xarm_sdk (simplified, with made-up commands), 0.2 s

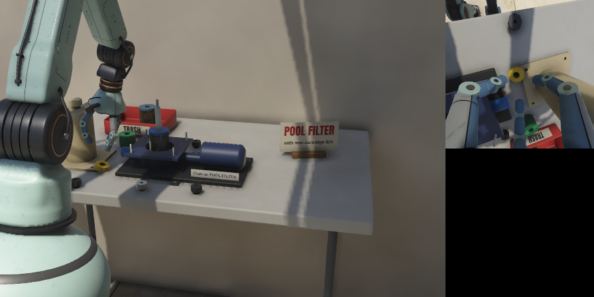R 365 167 848, -10 20 -97, 49 86 13, 50, tips 0 -33 147, 29 16 147, -29 16 147. Base. Camera -736 -735 1389, 83 41 -38, 44 -90 -1
arm.set_servo_cartesian([364.8, 167.3, 848.1, 172.3, -10.5, 152.0])
arm.set_gripper_position(299)
arm.move_thumb(0.0, -33.0, 146.8)
arm.move_index(28.7, 16.5, 146.6)
arm.move_middle(-28.6, 16.3, 146.5)
base.move(0.0, 0.0, 0.0)

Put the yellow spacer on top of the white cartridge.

arm.set_servo_cartesian([363.9, 167.8, 826.1, 171.2, -10.2, 155.6])
arm.set_gripper_position(301)
arm.move_thumb(0.0, -33.2, 146.9)
arm.move_index(29.1, 16.6, 146.7)
arm.move_middle(-28.2, 16.7, 146.6)
base.move(-0.1, -0.1, 0.0)
